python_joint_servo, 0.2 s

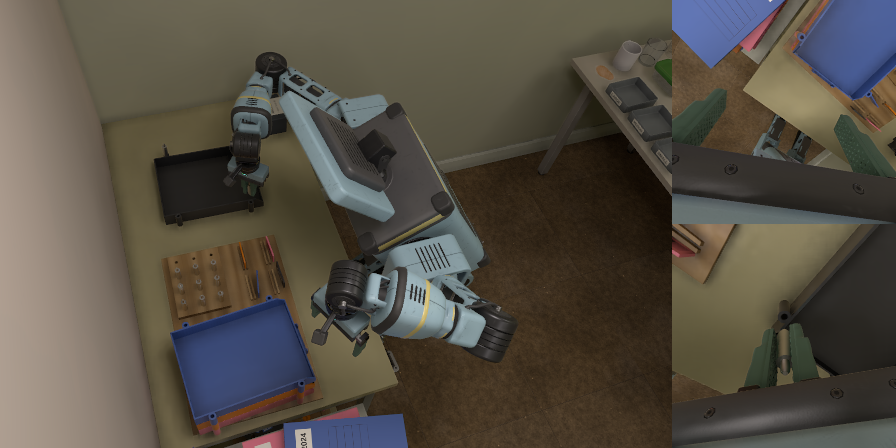R joints 122 63 -87 131 93 -92 17, 394 -262 112, 0 0 -100, 77 -63 0, 14. L joints 32 130 31 100 138 -107 56, 357 371 432, 0 0 -100, 45 -89 1, 110. Torso joints 350. Base. Camera 616 826 1611, -24 -50 -83, -94 32 8
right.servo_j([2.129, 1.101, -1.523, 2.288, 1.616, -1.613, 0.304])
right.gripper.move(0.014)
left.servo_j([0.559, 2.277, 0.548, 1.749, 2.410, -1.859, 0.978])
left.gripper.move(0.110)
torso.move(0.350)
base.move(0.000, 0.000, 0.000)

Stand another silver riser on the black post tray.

right.servo_j([2.105, 1.102, -1.534, 2.290, 1.585, -1.596, 0.304])
right.gripper.move(0.000)
